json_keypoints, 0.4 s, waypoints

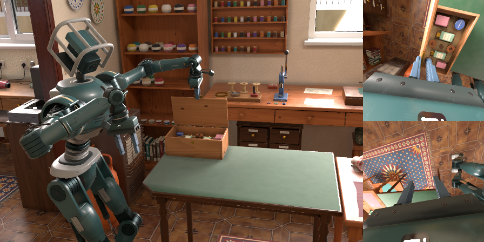R 377 -323 1132, 18 1 -98, -98 0 -18, 49. L 429 516 1086, 0 21 -98, -1 -98 -21, 14. Base. Camera 959 -1574 1740, -27 90 -35, 96 27 -5
{"right": {"points": [355.2, -323.9, 1249.9, 410.8, -322.6, 1138.1, 342.5, -322.9, 1125.6]}, "left": {"points": [428.2, 490.2, 1203.5, 428.5, 499.0, 1082.6, 428.8, 532.6, 1089.9]}, "base": [0.0, 0.0, 0.000]}

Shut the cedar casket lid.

{"right": {"points": [355.4, -324.1, 1249.7, 411.0, -322.8, 1137.9, 342.7, -323.1, 1125.4]}, "left": {"points": [428.4, 430.9, 1183.7, 428.8, 457.8, 1065.5, 429.1, 490.0, 1077.8]}, "base": [0.0, 0.1, 0.000]}
